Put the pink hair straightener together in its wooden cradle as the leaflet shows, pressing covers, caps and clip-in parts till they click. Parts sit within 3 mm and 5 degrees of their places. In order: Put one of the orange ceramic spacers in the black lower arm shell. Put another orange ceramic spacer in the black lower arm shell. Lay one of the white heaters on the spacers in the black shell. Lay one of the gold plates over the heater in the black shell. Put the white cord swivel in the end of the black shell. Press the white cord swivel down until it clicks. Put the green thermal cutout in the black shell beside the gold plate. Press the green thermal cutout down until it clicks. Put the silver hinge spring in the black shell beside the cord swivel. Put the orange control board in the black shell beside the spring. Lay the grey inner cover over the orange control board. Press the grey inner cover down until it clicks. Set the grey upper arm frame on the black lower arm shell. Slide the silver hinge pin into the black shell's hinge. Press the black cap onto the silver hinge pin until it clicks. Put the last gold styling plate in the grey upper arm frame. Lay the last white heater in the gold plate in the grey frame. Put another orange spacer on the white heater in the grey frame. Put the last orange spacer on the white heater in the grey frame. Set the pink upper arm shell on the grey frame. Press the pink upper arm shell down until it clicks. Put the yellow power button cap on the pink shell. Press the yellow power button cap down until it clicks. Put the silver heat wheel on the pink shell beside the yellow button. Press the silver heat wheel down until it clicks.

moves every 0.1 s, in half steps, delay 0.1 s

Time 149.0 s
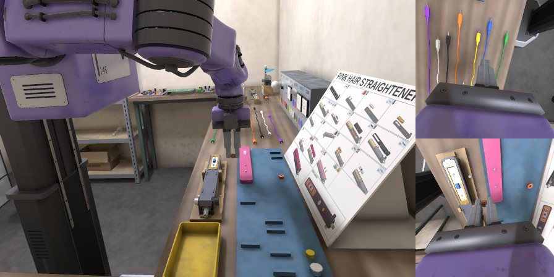C519 R510571418500600500599499490013e491494339 L519561517496594466401500511000e442491556

R449534520502500500500
R478532509
hold
hold
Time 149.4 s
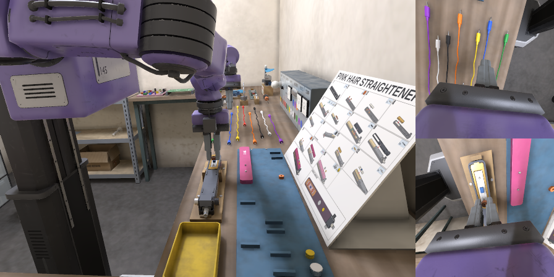C519 R499575423500600500599500490013e492497342 L519561517496594466401500511000e442491556

hold
hold
R500504500
R500506500498500502500
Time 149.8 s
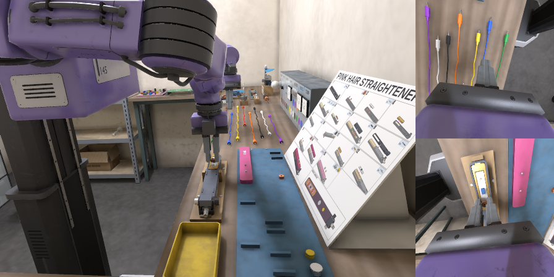C519 R499575423500600500599500490013e492497342 L519561517496594466401500511000e442491556

R500510500
R500512500
R500514500
R500514500
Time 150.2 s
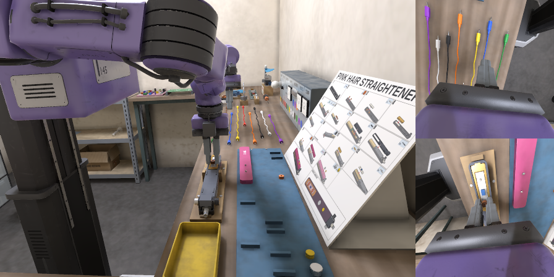C519 R499577423500600499599500490013e492498343 L519561517496594466401500511000e442491556

R500510500
hold
hold
R500502500
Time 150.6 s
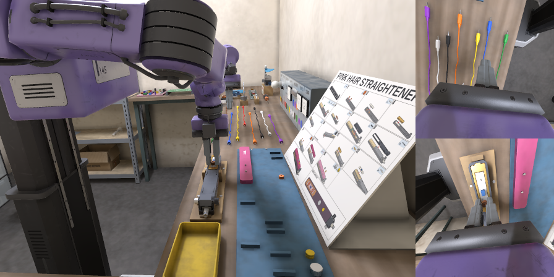C519 R499578423500600500599500490013e492498343 L519561517496594466401500511000e442491556

R500496500
R500496498
R502498498
R502500498
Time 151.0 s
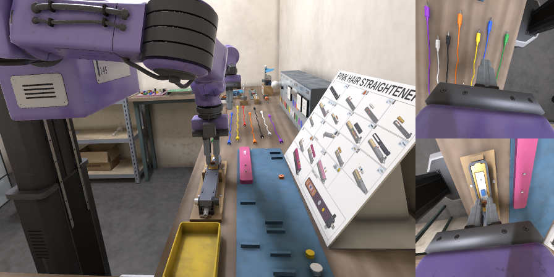C519 R499577423500600499599500490013e492498343 L519561517496594466401500511000e442491556

R502504498
R500508500
R500510500
R500508500
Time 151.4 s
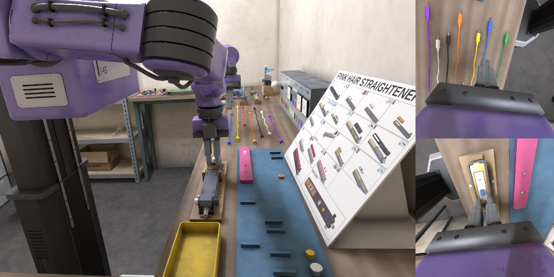C519 R499578423500600500599500490013e492498343 L519561517496594466401500511000e442491556

hold
hold
R500500498
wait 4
R498500500500500500510
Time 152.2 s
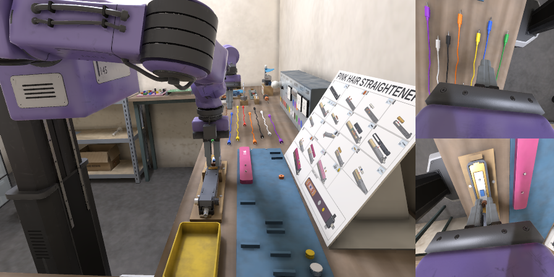C519 R499578423500600500599500490013e492498343 L519561517496594466401500511000e442491556

R498500500500500500505
hold
hold
R502494500
R510464498
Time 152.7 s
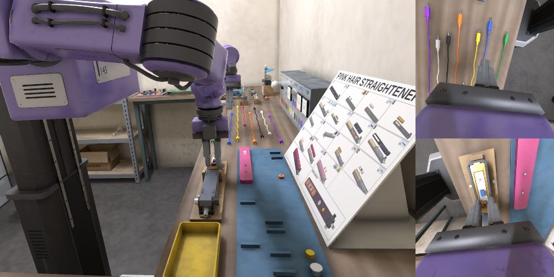C519 R499578423500600500599500490018e492498343 L519561517496594466401500511000e442491556

R524434495500500500510e500470490
R559434487
R593456480
R621484476
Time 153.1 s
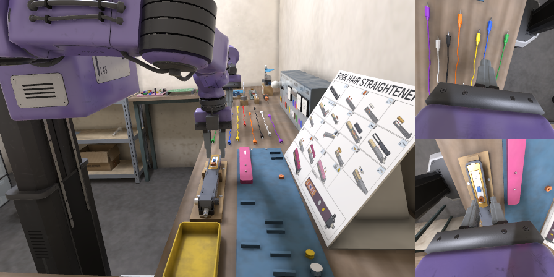C519 R503571422500600500599500490028e492495342 L519561517496594466401500511000e442491556

R631502472
R633516472
R631528472
R623538474
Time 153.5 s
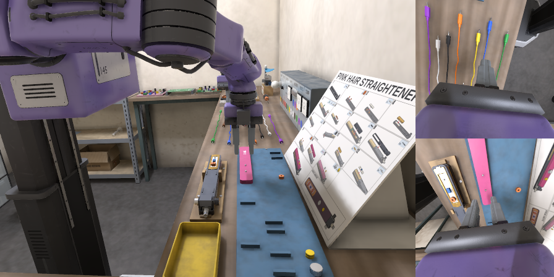C519 R526570418499600499599501490028e493494345 L519561517496594466401500511000e442491556

R611548477
R581554484
R551554488500500496500
R522540493
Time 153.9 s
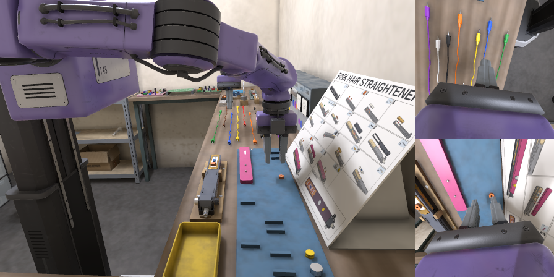C519 R543578414499600500599501490028e493499352 L519561517496594466401500511000e442491556

hold
hold
hold
hold
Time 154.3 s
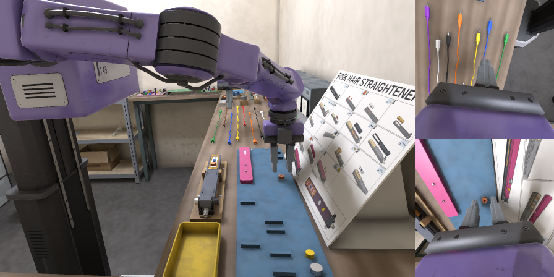C519 R545581414500600500599500490028e493500353 L519561517496594466401500511000e442491556

R500508500
R498516498502500500500
R498526498
R498530498
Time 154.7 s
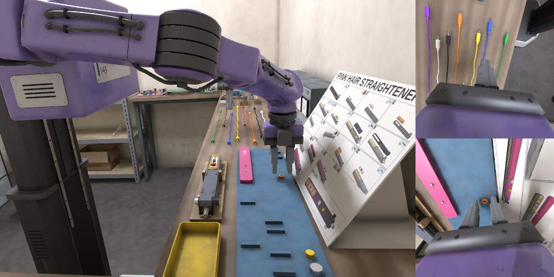C519 R545583414500600500599500490028e493501353 L519561517496594466401500511000e442491556

R500526498
R500516500
hold
hold
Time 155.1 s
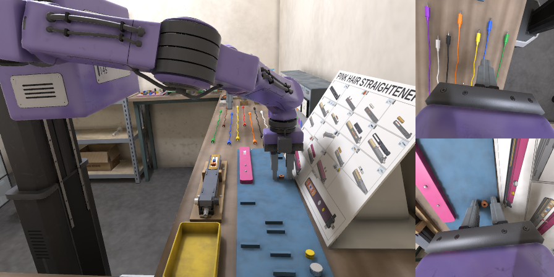C519 R545587413500600501599500489028e493503353 L519561517496594466401500511000e442491556

hold
R500500500500500500472
hold
hold
hold
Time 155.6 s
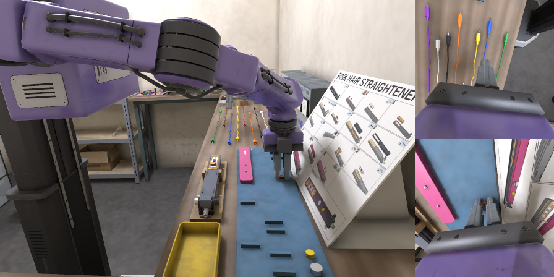C519 R545587413500600501599500490013e493503353 L519561517496594466401500511000e442491556

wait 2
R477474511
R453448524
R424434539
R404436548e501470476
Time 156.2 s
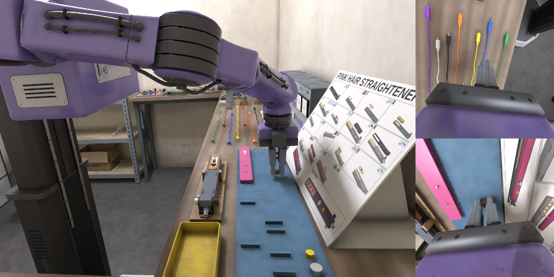C519 R540582416501600501599499490013e493501352 L519561517496594466401500511000e442491556

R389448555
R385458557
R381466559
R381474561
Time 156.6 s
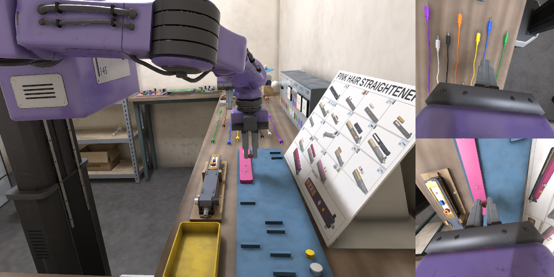C519 R523574424501600500599499490014e493497348 L519561517496594466401500511000e442491556

R385484559
R395498553
R422518538
R453534524
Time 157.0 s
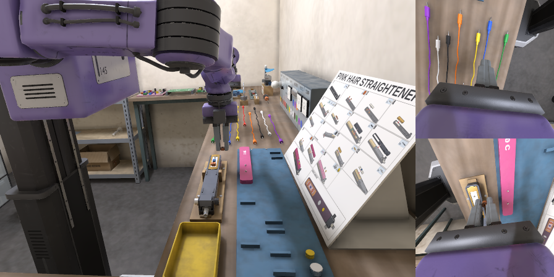C519 R505571434501600500599499490013e494496352 L519561517496594466401500511000e442491556

R477532511
hold
hold
hold
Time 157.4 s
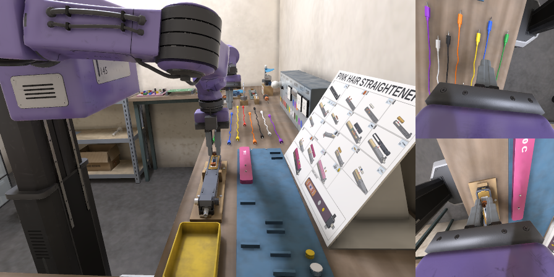C519 R500576436500600500599500489013e494499355 L519561517496594466401500511000e442491556

hold
R500500498
R500502496500500502500
R500508496
R500512498
R500514500
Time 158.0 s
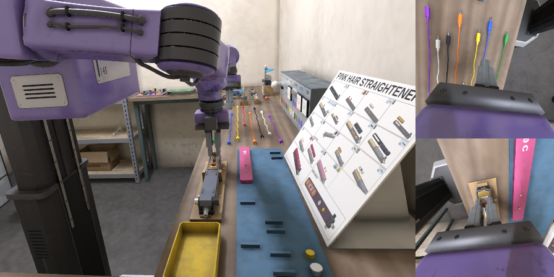C519 R500576435500600500599500490013e494499354 L519561517496594466401500511000e442491556

R500514500
R500510500
hold
hold
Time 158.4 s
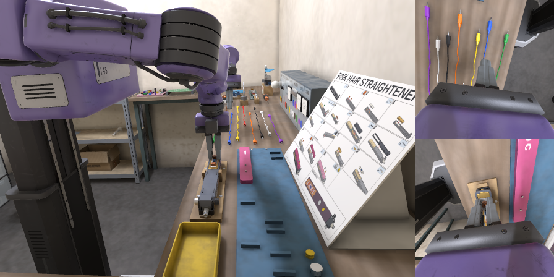C519 R500579435499600500599501490013e493500355 L519561517496594466401500511000e442491556

R500502500500500500510
R500502500500500500505
R502498500
R506468504
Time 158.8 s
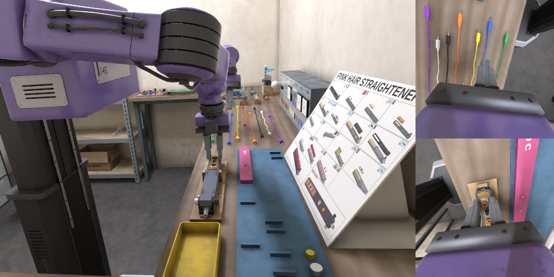C519 R500579435499600500599501490021e494500355 L519561517496594466401500511000e442491556

R516440511500500500530
R543434530
R568454549
R587484564
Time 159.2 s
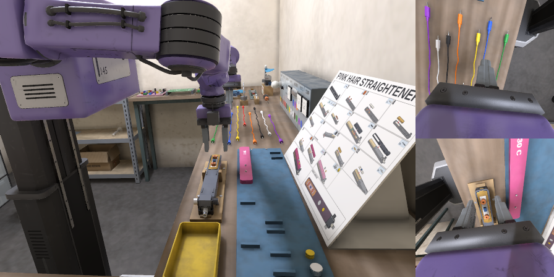C519 R503572437500600500599501489048e494496356 L519561517496594466401500511000e442491556

R595508568
R591528564500500498500
R581542556
R556550541
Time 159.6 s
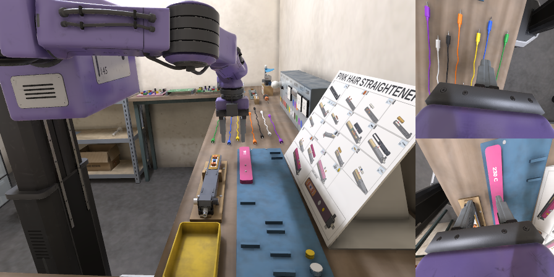C519 R518571448499600500599501489048e494497370 L519561518496594466401500511000e442491556

R533550524
R516538511
hold
hold
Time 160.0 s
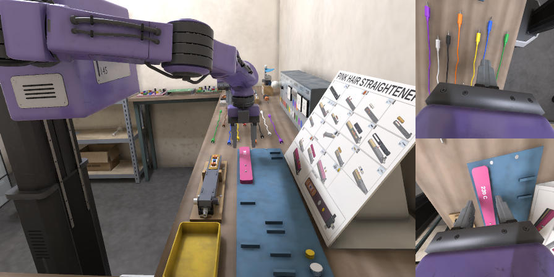C519 R525579453500600500599500489048e491501379 L519561518496594466401500511000e442491556

hold
hold
R500508498
R498516496
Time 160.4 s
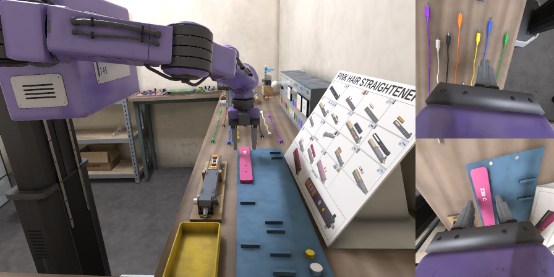C519 R525580453500600500599500489048e491502380 L519561517496594466401500511000e442491556

R498530496
R498538498
R498534498
R500520500
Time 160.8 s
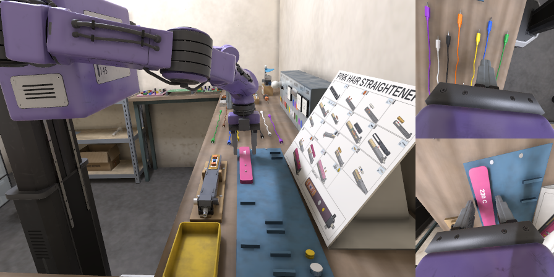C519 R525584453500600500599500489048e491504380 L519561517496594466401500511000e442491556

R500508500
hold
hold
R500500500500500500460
R500500500500500500460
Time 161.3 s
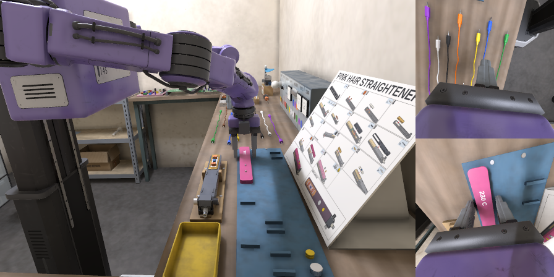C519 R525586453500600500599500489048e490506380 L519561517496594466401500511000e442491556

R500500500500500500460
R500500500500500500490
R500500500500500500490
R500500500500500500490
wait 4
R485470483500500496500
R468442464500500490500
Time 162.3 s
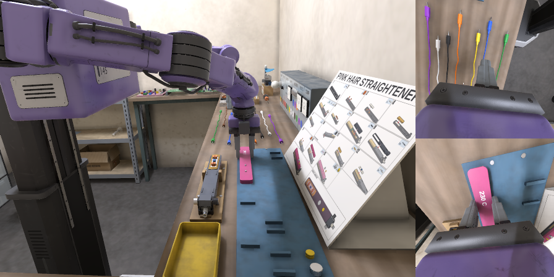C519 R525586453500600500599500489033e490506381 L519561517496594466401500511000e442491556

R447426441501502488500e525452393
R429428425501502488500
R418438412501502488500
R412450408501502488500
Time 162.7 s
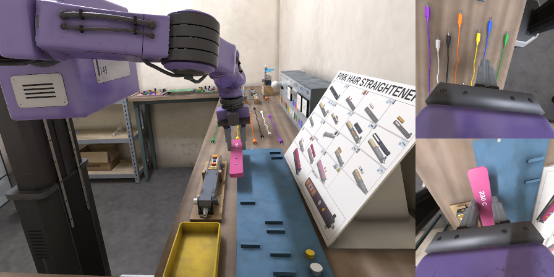C519 R517575444507600501599493489033e494499367 L519561517496594466401500511000e442491556

R412466408499502488500
R418482414499502488500
R437506435498502490500
R462526460500502492500
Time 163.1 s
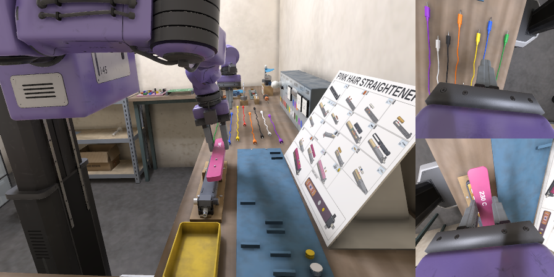C519 R503570429515599501598485488033e494493349 L519561517496594466401500511000e442491556

R481528481
R492518494500502498500
hold
hold
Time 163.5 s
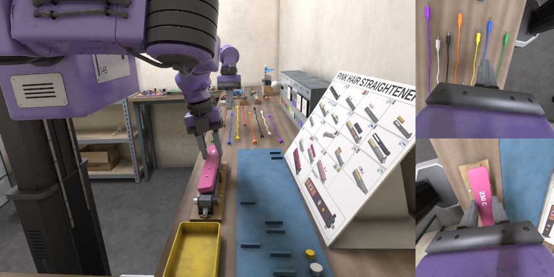C519 R500574426517598501598483487033e493494345 L519561517496594466401500511000e442491556

hold
hold
R502502498
R502504496
R502508496
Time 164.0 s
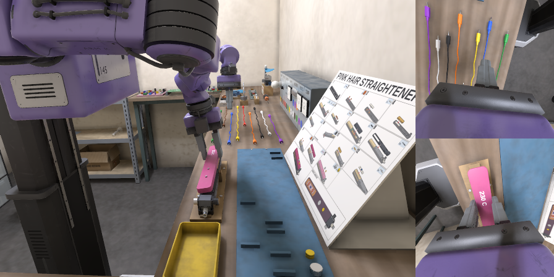C519 R499574426518598501598483487033e493494345 L519561517496594466401500511000e442491556

R500510498
hold
R500504500
R500502500500498500500
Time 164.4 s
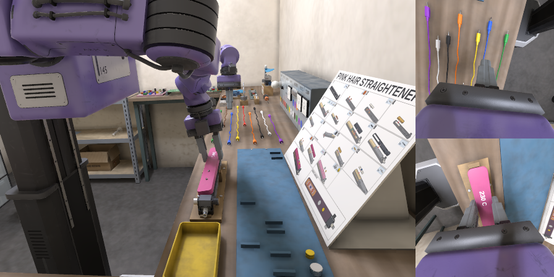C519 R500575425518598501598483487033e493495345 L519561517496594466401500511000e442491556

R500504500500496500500
R500506498498494500500
R500508498496496500500
R500508498494496500500
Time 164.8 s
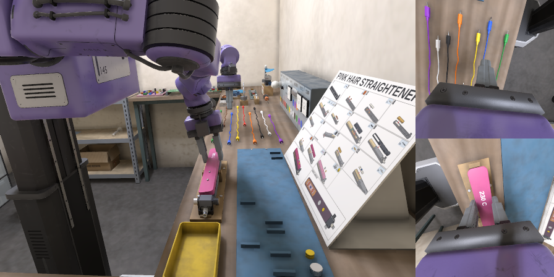C519 R500576425517598501598483489033e492495345 L519561517496594466401500511000e442491556

R500506500
R496506500498496502500
R494504500500494504500
R496502500503496512500
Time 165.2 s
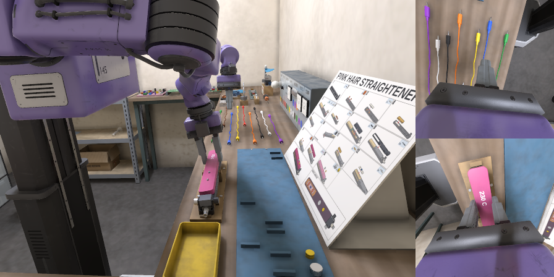C519 R499577425517599498598483490033e493495347 L519561518496594466401500511000e442491556

R498502500505496520500
R500502500505500524500
R500502500505502524500
R502502500505504516500
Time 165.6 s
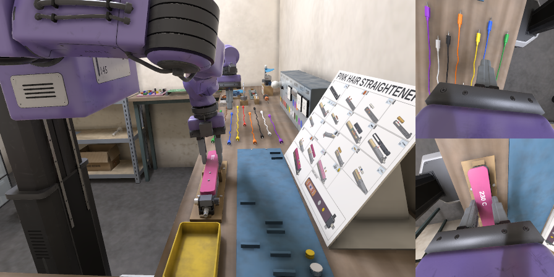C519 R499577425506600500599494492033e493496345 L519561517496594466401500511000e442491556

R504502500504504508500
R502502500
R500504500500502500500
R498504498
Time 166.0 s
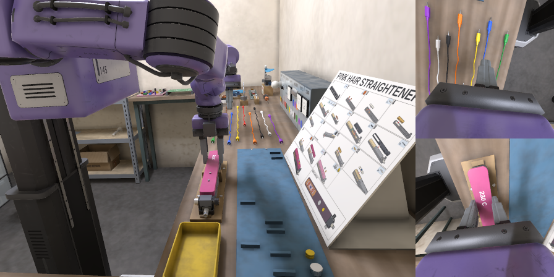C519 R499577425500600500600500490033e492497345 L519561517496594466401500511000e442491556

R500502496
R502502498500502500500
R504502500
R502502504
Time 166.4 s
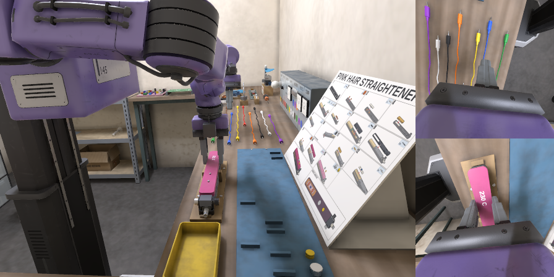C519 R499578425500600500599500489033e492497345 L519561518496594466401500511000e442491556

R500502506500498500500
R496502504
R494502500500496500500
R496502498500498500500
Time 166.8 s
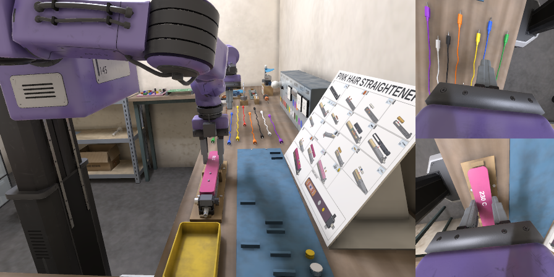C519 R499578425500600500599500490033e492497346 L519561517496594466401500511000e442491556

R500502496500500500500
R500502496500502502500
R502504498
hold
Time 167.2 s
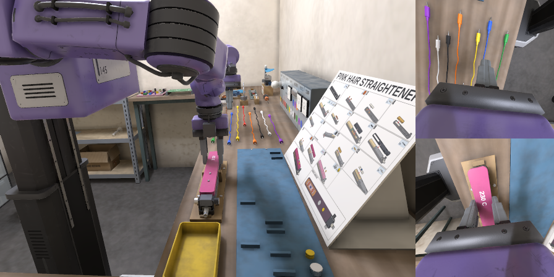C519 R499578425500600500600500490033e492497345 L519561517496594466401500511000e442491556

R500504500498500500500
hold
R500502500
hold
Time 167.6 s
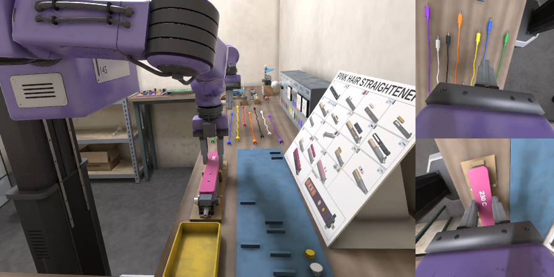C519 R499578425500600499599500490033e493497346 L519561517496594466401500511000e442491556

hold
R500500500502500500500
R500500500504500500500
hold
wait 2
